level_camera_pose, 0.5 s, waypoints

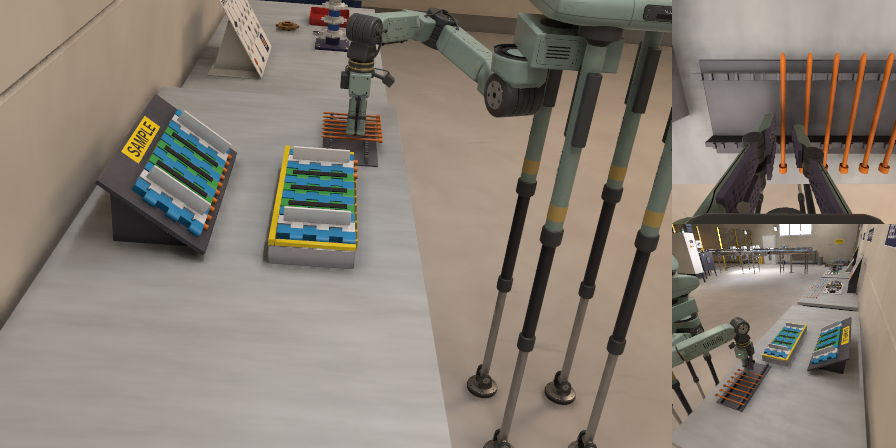R 102 706 1870, 0 100 0, 2 0 100, 18. Base. Camera 769, 3 47 88, 100 -7 0
R525677717500600500502500600018 B500500500

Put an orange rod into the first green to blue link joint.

R526685717500600500501500600018
